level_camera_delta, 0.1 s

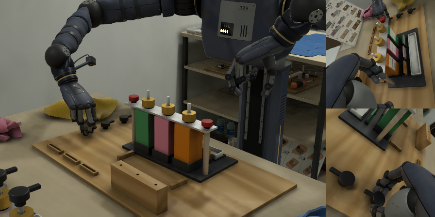R -224 540 1281, 0 100 0, 67 0 -75, 19, tips 15 29 124, 23 63 125, 6 64 125, -10 41 65, -22 39 58. L 202 344 1037, 0 100 0, 95 0 -31, 42, tips 15 -18 124, 24 -75 125, 6 -75 125, -10 -40 66, -21 -39 60. Base. Camera 1371, 0 35 94, 100 0 0

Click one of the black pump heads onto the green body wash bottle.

R500500500500500500484t504536484i497478492m499480491r500500497l501501497 L500500500500500500499t500500500i500500500m500500500r500500500l500500500 B500500500
